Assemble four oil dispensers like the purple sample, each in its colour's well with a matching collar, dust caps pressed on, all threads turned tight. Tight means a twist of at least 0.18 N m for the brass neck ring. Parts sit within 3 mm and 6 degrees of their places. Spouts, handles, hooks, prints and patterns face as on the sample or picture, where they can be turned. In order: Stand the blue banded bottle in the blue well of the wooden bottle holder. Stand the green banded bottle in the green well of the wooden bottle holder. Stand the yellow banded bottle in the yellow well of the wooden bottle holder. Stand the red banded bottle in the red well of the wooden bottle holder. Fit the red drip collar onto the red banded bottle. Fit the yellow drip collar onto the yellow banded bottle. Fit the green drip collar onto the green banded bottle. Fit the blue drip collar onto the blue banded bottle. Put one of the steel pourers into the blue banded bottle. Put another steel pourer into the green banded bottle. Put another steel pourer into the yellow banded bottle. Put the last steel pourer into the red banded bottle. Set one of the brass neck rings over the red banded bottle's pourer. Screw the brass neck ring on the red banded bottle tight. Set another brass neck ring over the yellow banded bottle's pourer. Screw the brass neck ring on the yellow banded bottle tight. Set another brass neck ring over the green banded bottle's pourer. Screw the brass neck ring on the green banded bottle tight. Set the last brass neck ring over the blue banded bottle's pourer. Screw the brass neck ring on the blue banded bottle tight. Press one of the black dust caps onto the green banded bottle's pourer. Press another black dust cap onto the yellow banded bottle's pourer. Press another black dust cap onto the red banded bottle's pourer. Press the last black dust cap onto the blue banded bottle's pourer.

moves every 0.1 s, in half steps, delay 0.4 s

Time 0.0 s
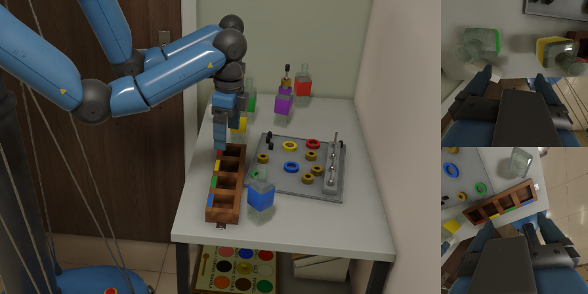C533 R506652494500600500467500405094e433617473 L509674591500600500467500405094e436636566

hold
R513494492497504493500
R534488476492510483460
R552490463490514474460
R561500454488514470460
R563508452486516468500
R563514452484518467500
R552522459486514474460
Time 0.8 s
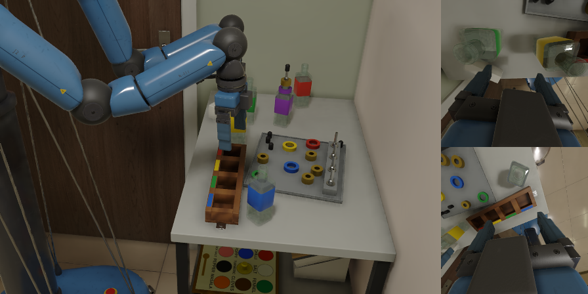C533 R511650491509600496463499407094e433617472 L509674591500600500467500405094e436636566

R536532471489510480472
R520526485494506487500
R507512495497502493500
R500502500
